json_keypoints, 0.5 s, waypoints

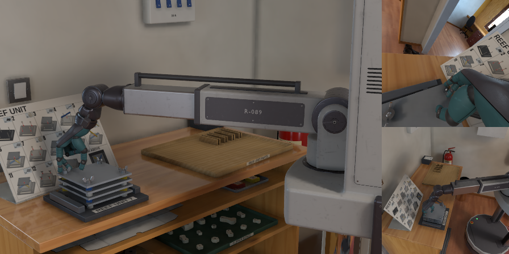R 807 124 115, -14 -8 -99, 94 29 -15, 40, tips 15 27 122, 22 93 122, 5 70 123, -9 31 78, -19 32 70. Base. Camera -170 1301 627, 43 -87 -25, -90 -44 -1
{"arm": {"points": [823.7, 133.1, 234.0, 779.3, 115.3, 120.0, 835.6, 132.6, 110.9], "thumb": [15.3, 26.6, 121.8], "index": [21.9, 92.8, 122.1], "middle": [4.8, 69.5, 123.2], "ring": [-8.8, 31.4, 78.0], "little": [-18.5, 32.4, 70.0]}, "base": [0.0, 0.0, 0.000]}

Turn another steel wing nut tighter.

{"arm": {"points": [824.9, 131.8, 233.9, 779.1, 118.4, 119.8, 836.1, 132.3, 110.8], "thumb": [15.3, 26.7, 121.8], "index": [12.6, 94.8, 121.1], "middle": [6.5, 68.1, 122.5], "ring": [-8.2, 31.0, 77.7], "little": [-18.1, 32.2, 70.0]}, "base": [0.1, 0.1, 0.000]}
